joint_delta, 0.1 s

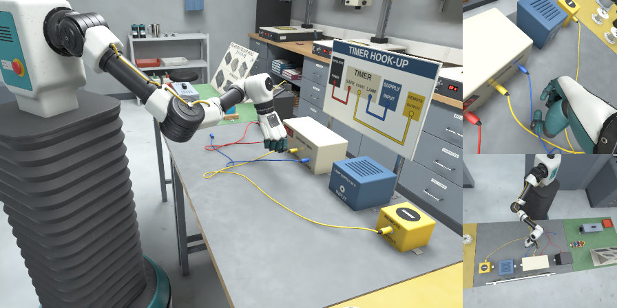R joints 3 55 92 35 -96 123, 382 -583 79, 30 21 -93, -44 -84 -33, 12, tips 17 28 106, 17 67 108, 7 43 74, -10 40 65, -21 40 59. Torso joints 415. Base. Camera -550 -957 567, 77 45 -46, 51 -86 1

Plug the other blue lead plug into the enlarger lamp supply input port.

R484465590468465449501t499499500i500500500m500501499r500500501l500500499 B500500500
